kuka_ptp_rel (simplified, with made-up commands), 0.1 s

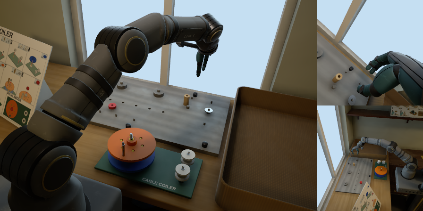R joints 13 52 -16 50 36 48 -35, 671 -158 181, 1 6 -100, 100 1 1, 38, tips 13 14 104, 20 65 106, 6 64 105. Torso joints 574. Base. Camera -192 -300 613, 78 26 -56, 34 -94 4

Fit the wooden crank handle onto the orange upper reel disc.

PTP_REL {A1 -0.47, A2 1.70, A3 -0.83, A4 -2.86, A5 -0.01, A6 1.64, A7 0.59}
GRIP(38.8)
